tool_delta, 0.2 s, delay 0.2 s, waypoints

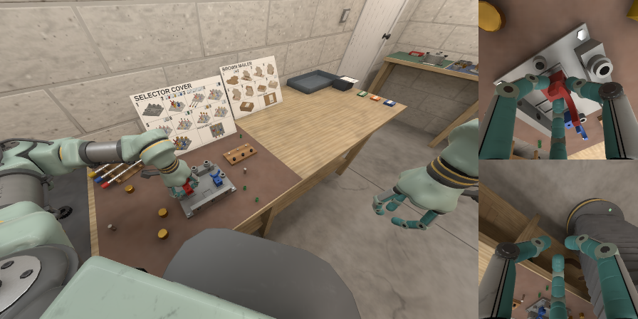R 380 383 181, 0 100 0, -69 0 -73, 23, tips 0 -20 147, 16 10 146, -16 9 146. L -195 495 334, 5 98 18, -58 -12 81, 25, tips 0 20 145, 19 -11 146, -18 -10 146. Base. Head 15 46. Camera 1376, 0 72 69, 100 0 0

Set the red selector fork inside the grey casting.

R501500500500500500501t500500500i501500501m499500501 L503500508500500499486t500494498i485504494m515504493 B500500500
